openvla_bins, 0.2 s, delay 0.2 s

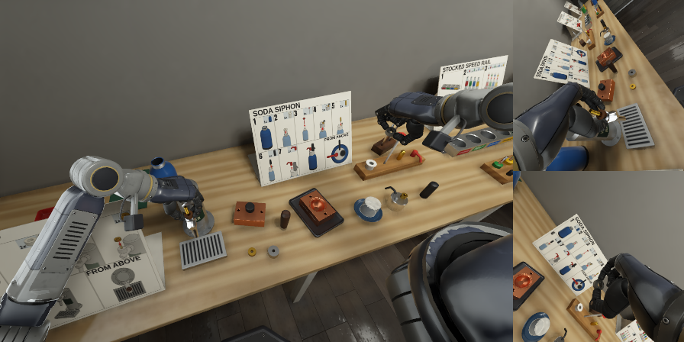R 321 -92 545, 11 38 92, -54 -75 38, 9, tips 17 29 106, 18 62 108, 6 45 64, -10 42 58, -22 41 52. L -178 111 587, 0 66 75, -86 38 -33, 16, tips 15 -30 124, 24 -62 125, 6 -61 126, -10 -40 66, -22 -39 59. Base. Head -17 49. Camera 725, 0 -66 -75

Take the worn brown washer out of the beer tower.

125 129 127 128 127 127 14 128 128 128 128 128 128 128 128 128 128 128 128 128 128 128 129 126 126 128 128 128 1 128 128 128 128 128 128 128 128 128 128 128 126 128 127 127 128 128 128 128 128
